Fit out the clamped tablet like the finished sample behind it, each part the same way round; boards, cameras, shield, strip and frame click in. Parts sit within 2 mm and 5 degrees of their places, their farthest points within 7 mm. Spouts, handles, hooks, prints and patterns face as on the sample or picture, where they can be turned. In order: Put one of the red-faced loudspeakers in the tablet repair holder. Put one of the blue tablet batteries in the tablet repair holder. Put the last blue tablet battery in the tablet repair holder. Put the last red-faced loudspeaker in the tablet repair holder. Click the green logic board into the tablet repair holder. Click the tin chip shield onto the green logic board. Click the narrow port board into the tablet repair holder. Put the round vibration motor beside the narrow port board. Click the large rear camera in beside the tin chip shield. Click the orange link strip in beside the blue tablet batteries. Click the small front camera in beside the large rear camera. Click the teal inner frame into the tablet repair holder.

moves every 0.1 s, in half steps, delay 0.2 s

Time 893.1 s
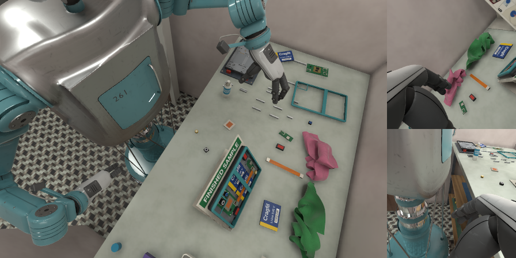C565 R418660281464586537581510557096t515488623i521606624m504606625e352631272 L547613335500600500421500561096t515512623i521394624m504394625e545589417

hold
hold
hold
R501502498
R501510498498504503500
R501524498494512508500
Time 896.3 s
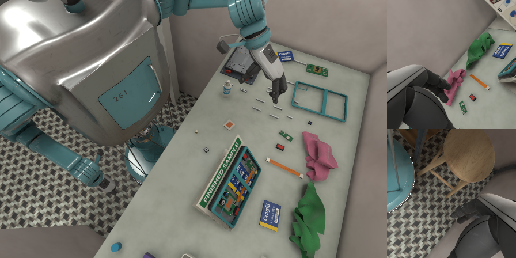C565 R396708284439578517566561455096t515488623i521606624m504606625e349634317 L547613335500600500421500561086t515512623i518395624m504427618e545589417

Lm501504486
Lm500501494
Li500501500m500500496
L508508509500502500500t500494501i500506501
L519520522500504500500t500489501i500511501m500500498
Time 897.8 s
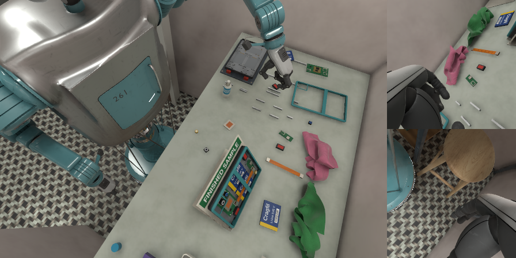C565 R396708284439578517566561455096t515488623i521606624m504606625e349634317 L572639363500600499432501574026t516482606i516426608m506456574e529585448

L560564567500512497500t501498500i500501500m501500500
L562564568498512499500t501497499i501504499m500500499
L558558563498512499500t501491498i502509497m500500498
L553554557500510497500t500501500i500501500m500500501
L541544545501508498500t500502501i499496502
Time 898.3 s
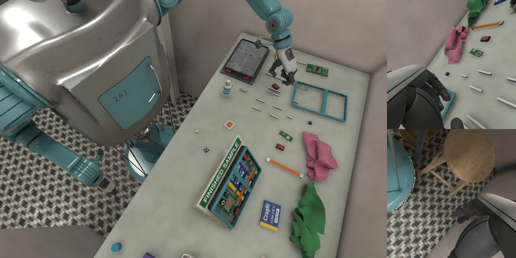C565 R396708284439578517566561455096t515488623i521606624m504606625e349634317 L588656381501600498440502580019t517478606i517430607m506456573e527585450

L531530533501506498500m500500502
L517518518
hold
L500502500500502500500
hold
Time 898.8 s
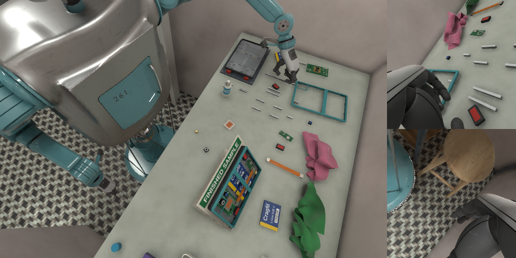C565 R396708284439578517566561455096t515488623i521606624m504606625e349634317 L597664390502600498445503583020t517478606i517429608m506456574e529590447

hold
L500502500
L495514496
L490530493500502500500
L489540492
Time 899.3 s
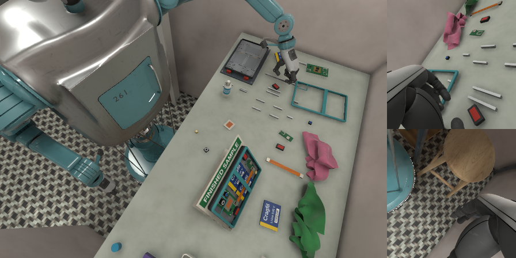C565 R396708284439578517566561455096t515488623i521606624m504606625e349634317 L597665390502600498445503584020t517478606i517429608m506456574e529590447

L490544493500502500500
L494540495
L496532499
L498516499
L500506500
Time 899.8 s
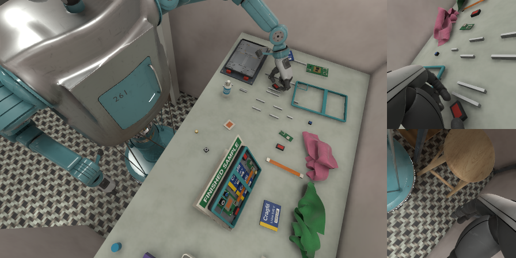C565 R396708284439578517566561455096t515488623i521606624m504606625e349634317 L594675388501600498446503584020t517478606i517429608m506456574e529594445

hold
hold
Lt500497500i500503500
Lt500495500i500505500
Li501505500
Li501505500
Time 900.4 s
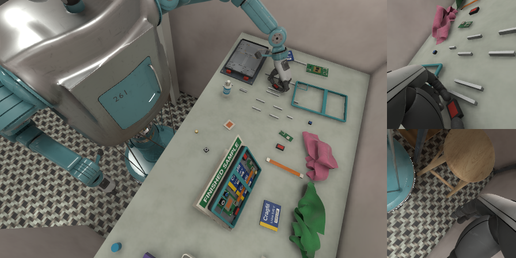C565 R396708284439578517566561455096t515488623i521606624m504606625e349634317 L594677388501600498446503584018t517477606i517430608m506456574e530595445

Lt500502500i500501500
Lt500500499i500502498m500500499
Lt500498499i500503498m500500497
Lt500498499
L500496500t501496499i501504499m500500497
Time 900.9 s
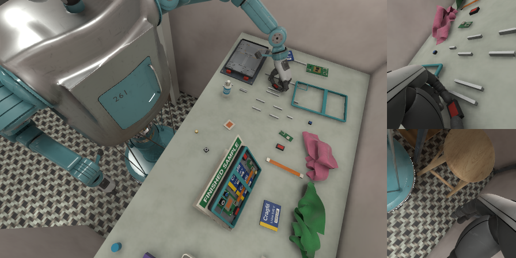C565 R396708284439578517566561455096t515488623i521606624m504606625e349634317 L594676388501600498446503584015t517475606i517434607m506456574e530595445

L500478500i501506499m500500497
L500456500500498500500t500495498i501506498m500500497
L500438507500490500500t500494498i501507498m500500497
L501432516500478500500
L502448521500468500500i501507497m500500497
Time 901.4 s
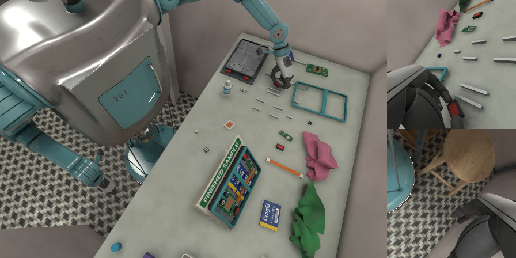C565 R396708284439578517566561455096t515488623i521606624m504606625e349634317 L594670388501600498445503584014t518474607i517434608m506456569e529593446

L502468524500464500500
L504484525499462502500m500500497
L504490525499462502500
L504494525500462500500
L504498525500460500500m500499498
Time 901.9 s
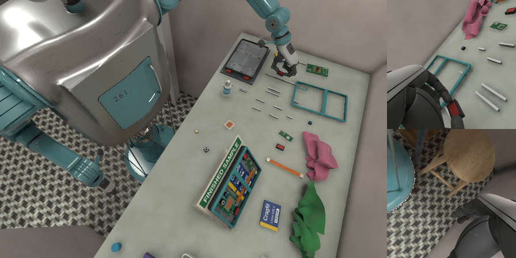C565 R396708284439578517566561455096t515488623i521606624m504606625e349634317 L595660394502600498423502564014t518474607i517434608m506456565e525583452

L503500527500460500500
L501500528500460500500
L500500527500460500500
L499500529500462500500
L497500530500462500500
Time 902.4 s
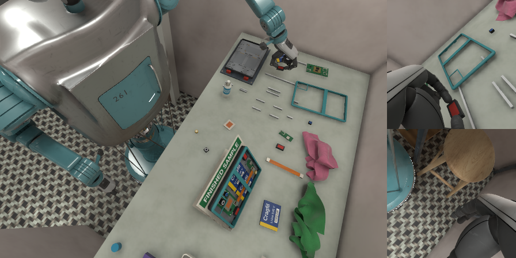C565 R396708284439578517566561455096t515488623i521606624m504606625e349634317 L595659401502600499405502532014t518474607i517434608m506455563e523580454

L493500532500460500500
L488500533500460500500
L484500535500462500500
Re500500500 L479500539500462500500e487492510
L472500544500462500500
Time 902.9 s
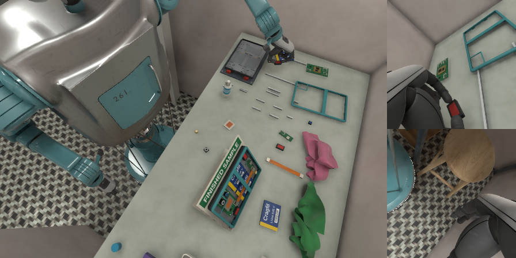C565 R396708284439578517566561455096t515488623i521606624m504606625e349634317 L594659409503600500400503501014t518474607i517434608m506455563e522578455

L464500548500462500500
L455502551500462500500
L452500554500462500500
L452500554502462501500
L452500554502462501500
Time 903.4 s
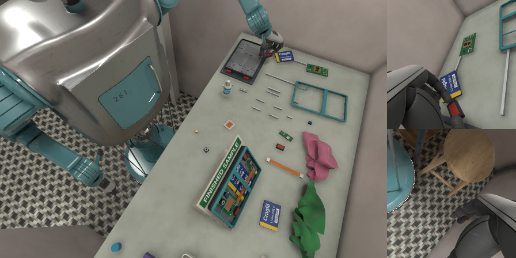C565 R396708284439578517566561455096t515488623i521606624m504606625e349634317 L584659422503600501407503463014t518474607i517434608m506455563e517574458

L452502554499460502500
L454500555499460502500
L453500553500462500500
L453500553500462500500
L455504554502462501500
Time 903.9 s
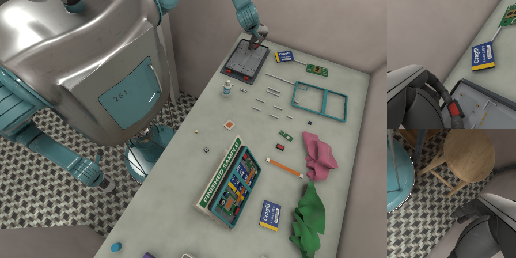C565 R396708284439578517566561455096t515488623i521606624m504606625e349634317 L571659437502600502426503433014t518474607i517434608m506455563e512567461

L459510549502466501500
L463516543500470500500
L475526527500480500500t499494497
L488530513
L496522505500498503500
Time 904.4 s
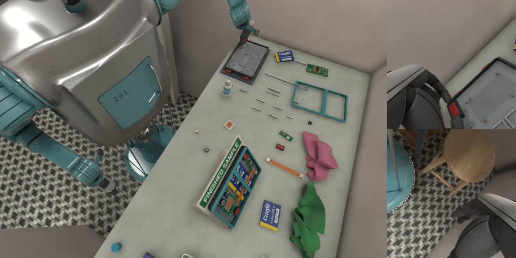C565 R396708284439578517566561455096t515488623i521606624m504606625e349634317 L560662450502600502450503413014t518474607i517434608m506455563e508564462

hold
hold
hold
L498506499499502494500
L496510499497502490500
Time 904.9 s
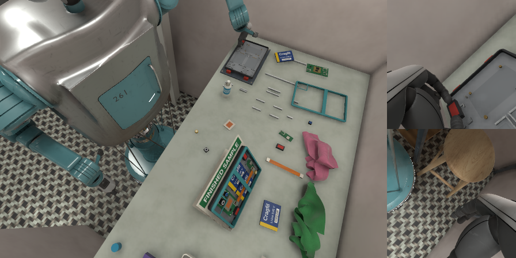C565 R396708284439578517566561455096t515488623i521606624m504606625e349634317 L559665451501600503452503412014t517474607i517434608m506455563e510565461

L496512499
L500512500498502499500
L500512500
L500510500
L500510500
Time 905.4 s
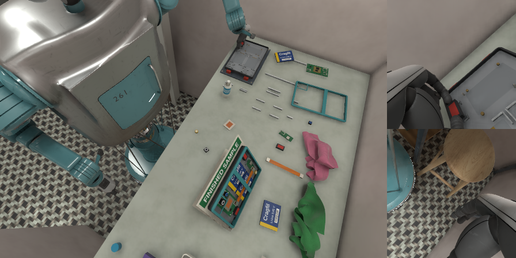C565 R396708284439578517566561455096t515488623i521606624m504606625e349634317 L559668451505600501451503413014t517474607i517434608m506455563e510566461

L500508500
L500506500
hold
hold
Lt499496498i501506498
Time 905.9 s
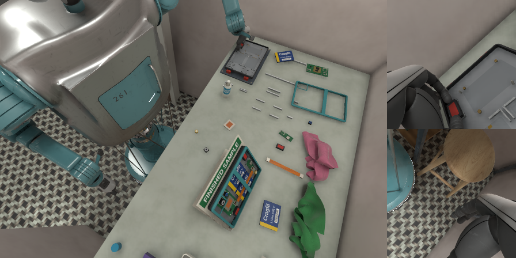C565 R396708284439578517566561455096t515488623i521606624m504606625e349634317 L559670451505600501451503413014t517474607i517434608m506455563e511567461

Lt500499499i501502499
Lt500501500i500499500
Lt500502500
L500500500t499503500i499498500
Lt499503500i499497500
Lt500501500i500496500m500500501
Li500498500m500501505
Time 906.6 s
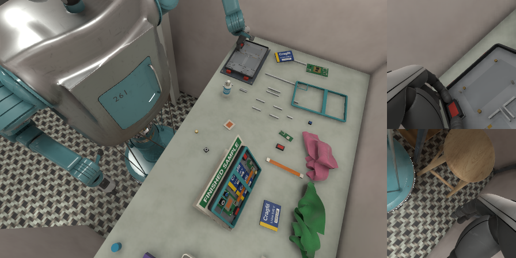C565 R396708284439578517566561455096t515488623i521606624m504606625e349634317 L559670450505600501451503413017t517476607i517433608m506455563e511567461

Lm500502507
Lm500502508
L500496500m500500506
L500478500m500499504e484492508
L503458500t500502499i500498499
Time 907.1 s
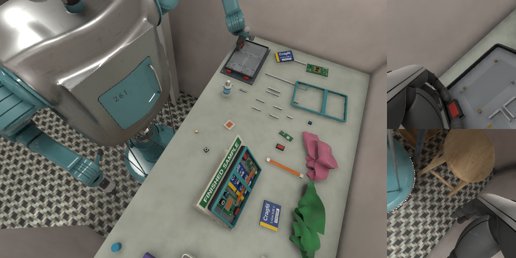C565 R396708284439578517566561455096t515488623i521606624m504606625e349634317 L559670451505600501451503413018t517477607i517430608m506457569e511567461

L521442496500510500500t499507500i499492499m500500502
L543440489500522500500t498513508i498487508m500500501
L561460485499532502500t498515514i498484517
L570484482499536502500t499517516i499484516
L573498482502538501500t502516510i500489509
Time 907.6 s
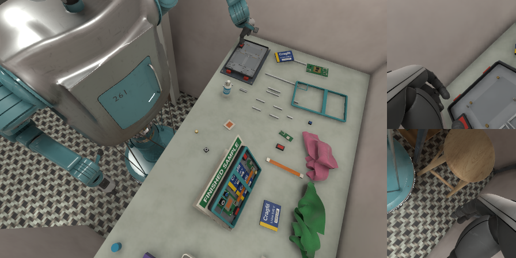C565 R396708284439578517566561455096t515488623i521606624m504606625e349633317 L563659449505600501444503417029t516483609i516422610m506457574e506562463

L574502480502538501500t501511504i501491502
L576504482500538500500t500505501
L575504483500538500500t499502500
L573504482502538501500
L573504482502538501500
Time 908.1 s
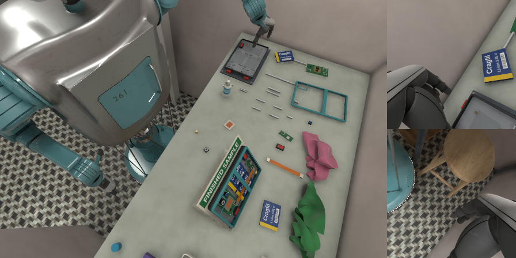C565 R396708284439578517566561455096t515488623i521606624m504606625e349634317 L583657445503600499420502441060t516504624i515402626m506457574e511566461

L573504482502538501500
L573504482500538500500
L568502483500534500500
L558502486503530500500
L543502489503524500500
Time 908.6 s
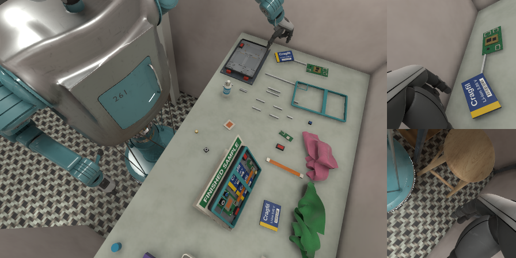C565 R396708284439578517566561455096t515488623i521606624m504606625e349633317 L600658440501600499405501468061t515505624i515401625m506457574e519575457

L530502493501516498500
L517500498500508500500
L506500499
hold
hold
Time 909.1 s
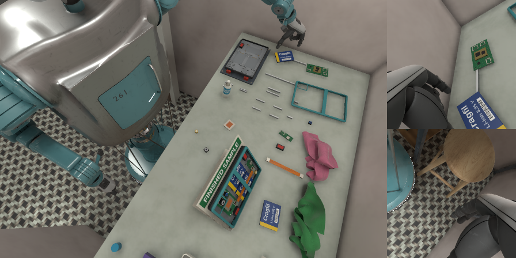C565 R396708284439578517566561455096t515488623i521606624m504606625e349633317 L613659438500600500401500490061t515505624i515401625m506457574e524582453

L498516493508502496500
L495532486516502492500
L496544482518502489500
L498546483518502489500
L498540489
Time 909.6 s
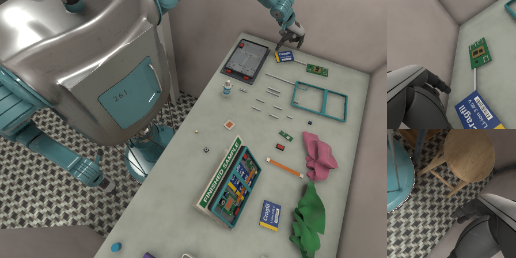C565 R396708284439578517566561455096t515488623i521606624m504606625e349633317 L613662436503600505400504491061t515505624i515401625m506457574e525583452

L498532493505502496500
L498518499
hold
hold
hold
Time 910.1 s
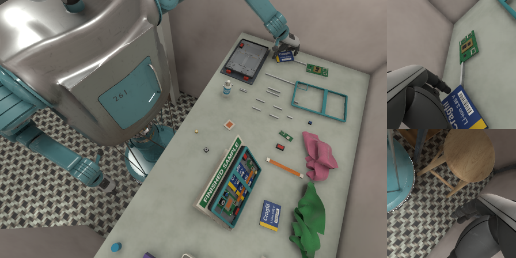C565 R396708284439578517566561455096t515488623i521606624m504606625e349633317 L612671434509599514401510493061t515505624i515401625m506457574e526588450

Lt500495500i500505500
hold
Lt500495500i500504500
Lt500499500i500501500
Lt500495501i500505501m500500498
Lm500500497
Lt500494501i500506501m500500497
Lm500500497
Lm500500497
Lm500500497
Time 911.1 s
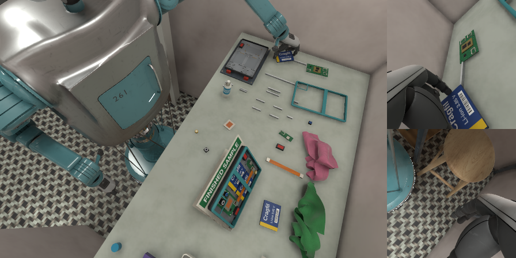C565 R396708284439578517566561455096t515488623i521606624m504606625e349633317 L612671434509599514401510493055t516501625i516405626m506457572e526588450

hold
L500488500
L500468500
L500438500
L500412500
L500398497500504500500
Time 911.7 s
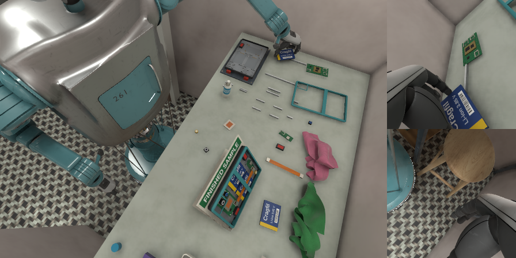C565 R396708284439578517566561455096t515488623i521606624m504606625e349633317 L612667434509599514401510493055t516501625i516406626m506457568e526586451

L496396495499510502500
L492414491499520502500
L490442487499530502500
L488468486497536500500
L489482484496538502500
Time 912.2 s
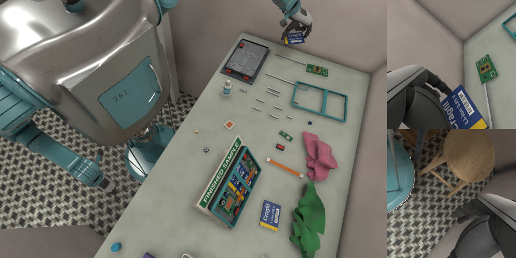C565 R396708284439578517566561455096t515488623i521606624m504606625e349633317 L611643433510599513401510504055t516501625i516406626m506457568e520575456

L488490486498540503500e490496507
L489494484499540502500
L489496484499538502500
L488498486499538504500
L486500485499540504500
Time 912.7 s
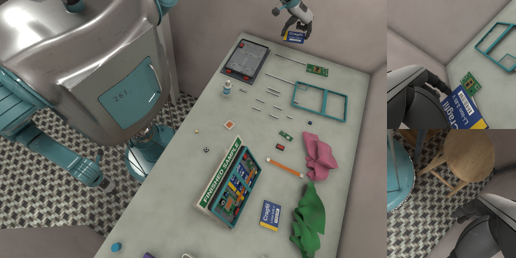C565 R396708284439578517566561455096t515488623i521606624m504606625e349634317 L608639428512599507408509538055t516501625i516406626m506457568e516571458

L486500485498540503500
L485500486499538502500
L482500487500538503500
L478500489500540503500
L476500492500540503500
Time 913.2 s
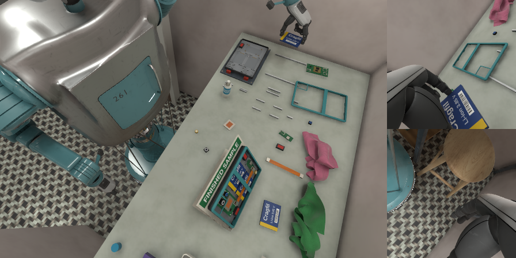C565 R396708284439578517566561455096t515488623i521606624m504606625e349634317 L604639425511599502426507567055t516501625i515406626m506457568e516573459

L473500493500538503500
L469500495499538504500
L463500500499538504500
L455500504500540503500
L450500507502540504500
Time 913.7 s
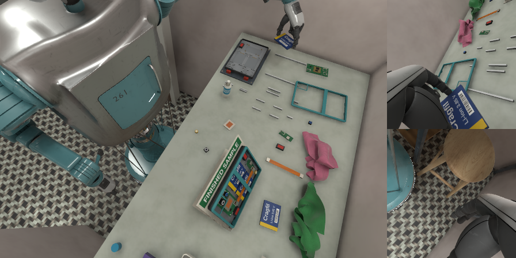C565 R396708284439578517566561455096t515488623i521606624m504606625e349634317 L597639422508600498454505589054t516501625i515406626m506457568e517575458

L444500508502538504500
L442500511502538504500
L439500512500538503500
L440500510500538503500
L440500510502538504500
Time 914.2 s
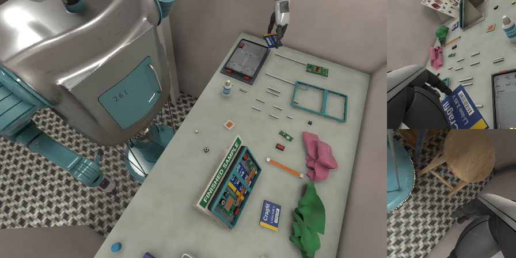C565 R396708284439578517566561455096t515488623i521606624m504606625e349634317 L583639425505600497488503599054t516501625i515406626m506457568e514573460

L442500511503538502500
L442500511503538502500
L442502511503538502500
L440508510502538504500
L443528510502536504500
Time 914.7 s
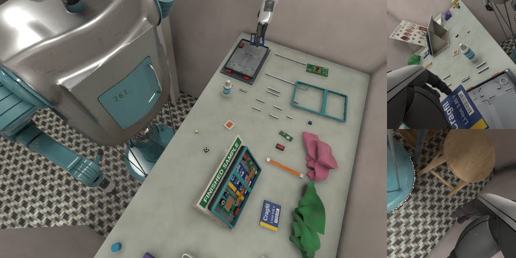C565 R396708284439578517566561455096t515488623i521606624m504606625e349634317 L567639427502600498523501597054t516501625i515406626m506457568e510570462

L451556509503532502500
L465576507502522501500
L483584502t499495500
L497574500500502500500
L500556500
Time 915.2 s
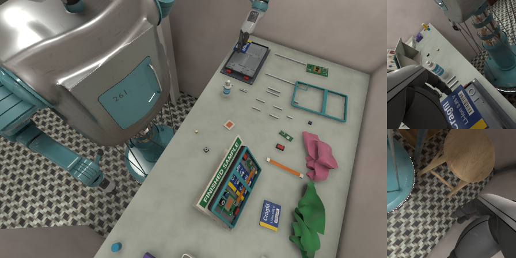C565 R396708284439578517566561455096t515488623i521606624m504606625e349634317 L554652430500600499548501588054t516501625i515406626m506457568e509570463

L500534500
L500514500
hold
hold
L503504500
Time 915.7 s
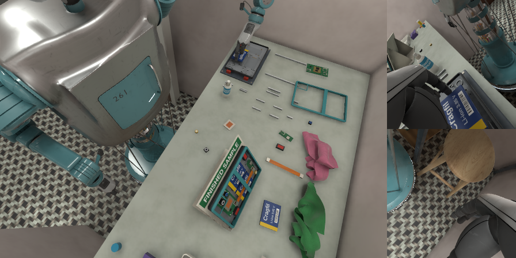C565 R396708284439578517566561455096t515488623i521606624m504606625e349634317 L554662430500600499549500587055t515501624i515406626m506457568e513574461

L503510500499498502500
L501514498
L500514500
L500510500
L500508500
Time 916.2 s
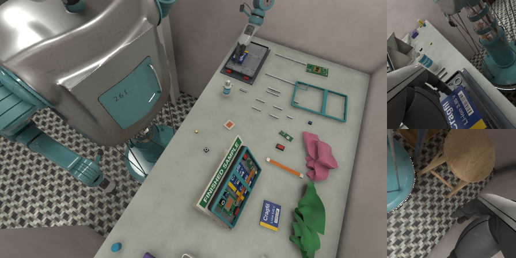C565 R396708284439578517566561455096t515488623i521606624m504606625e349634317 L555665429499600499548501588055t515501624i515406626m506457568e514575460

L500508500
L500508500
hold
L500502500
Lt501495501
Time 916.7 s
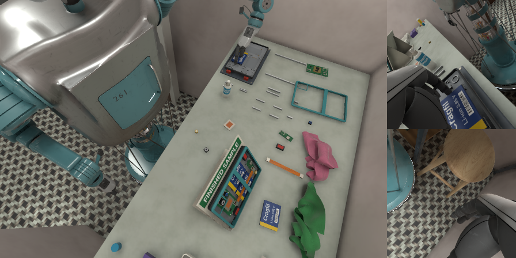C565 R396708284439578517566561455096t515488623i521606624m504606625e349634317 L555667429499600499548501588055t515501624i515406626m506457568e515577459

hold
Lt501496500i500504500
Lt500499500i500501500
Lt500501500i500499500
Lt500501500i500499500
Lt500502500i500498500
Lt500502500
Li500498500
Li500498500
hold
Li500497500
L500496500
L498480499t499501500
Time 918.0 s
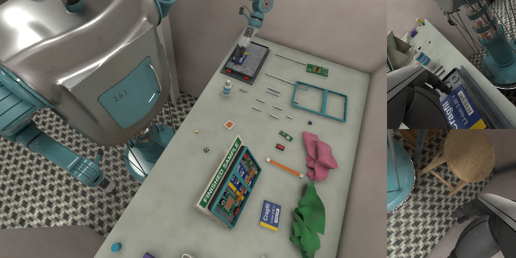C565 R396708284439578517566561455096t515488623i521606624m504606625e349634317 L555667430499600499548501588058t515504624i515404626m506457568e515577459

L502460494t499502500i500496499
L514450471500494500500t500502500m500500501
L530452443500486500500i500500499m500500504
L542470419500480500500i500501500m500500505
L546488407500476500500m500500504
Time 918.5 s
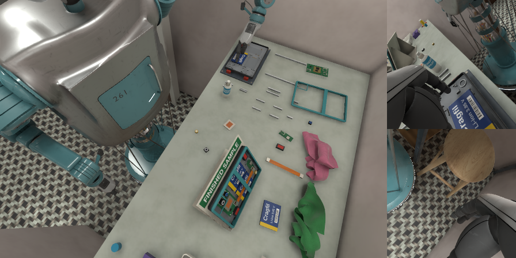C565 R396708284439578517566561455096t515488623i521606624m504606625e349634317 L556660427500600499546501589062t514506624i515400625m506457568e513574461

L549498404500476500500m500500503
L549500404500476500500
L549500404500474500500t500499500
L549500404500474500500
L549500404498476499500
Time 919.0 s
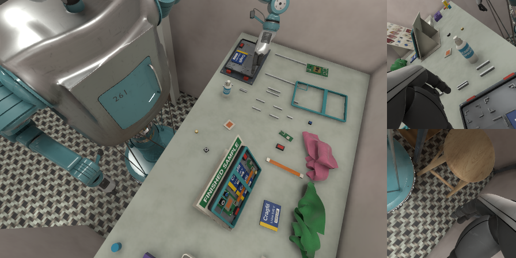C565 R396708284439578517566561455096t515488623i521606624m504606625e349634317 L568656404499600500527500596062t515506624i515401625m506457574e521580455

L549500404500476497500
L549500404501476498500
L550500405500476500500e540522443
L544500413498478499500
L538498426500480497500
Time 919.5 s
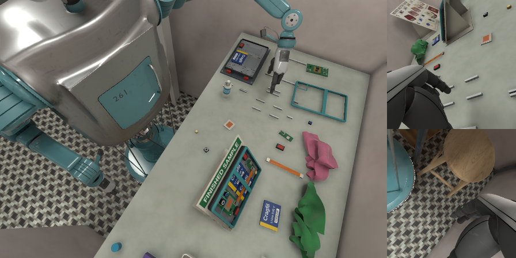C565 R396708284439578517566561455096t515488623i521606624m504606625e349634317 L581656378500600500505500600061t515505624i515401625m506457574e532588443

L528500446501486498500
L520500463500490500500
L510502480
hold
hold
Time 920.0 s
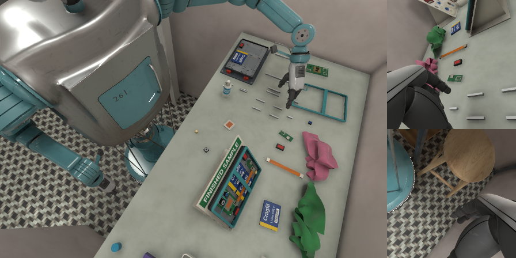C565 R396708284439578517566561455096t515488623i521606624m504606625e349634317 L590656360500600500489500599061t515505624i515401625m506457574e540592431

hold
hold
B500500499
B501497492
B501493479
B502488464
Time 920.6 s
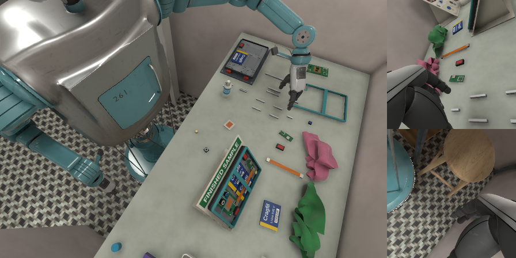C565 R396708284439578517566561455096t515488623i521606624m504606625e349634317 L591656359500600500489500599061t515505624i515401625m506457574e540592430

B503484451
B503480440
B503478434
B503477431
B503477431
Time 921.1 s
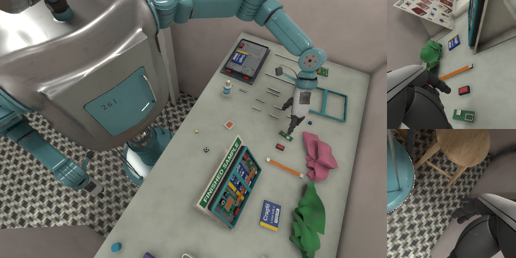C565 R382708283443578526558561446096t515488623i521606624m504606625e340634323 L586657328500600500504500600061t515505624i515401625m506457574e546592406

B503479435
B503481443
B503485453
B502489466
B501494481
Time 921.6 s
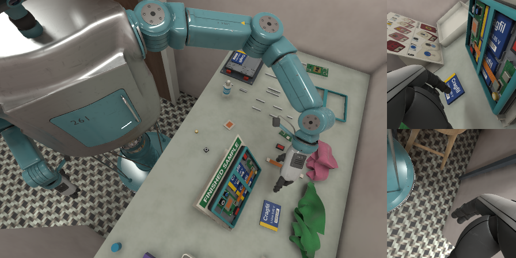C565 R357708286451578540542561433096t515488623i521606624m504606625e327633335 L566656278500600500529500596061t515505624i515401625m506457574e547592363

hold
hold
hold
hold
hold
